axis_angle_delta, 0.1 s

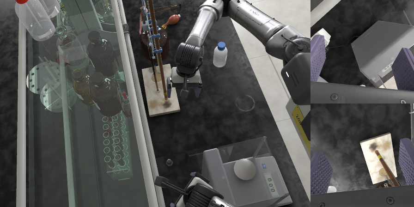R 416 -294 369, 19 21 -96, 98 -14 17, 94. L 496 83 456, 16 -37 -92, -75 -65 13, 94. Camera 526 268 1372, 0 -47 -88, -97 20 -11

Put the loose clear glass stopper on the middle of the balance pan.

right position: 1.3 2.0 -4.8; rotation: 0.60 -0.26 -0.75 8.0
left position: 0.0 0.0 0.0
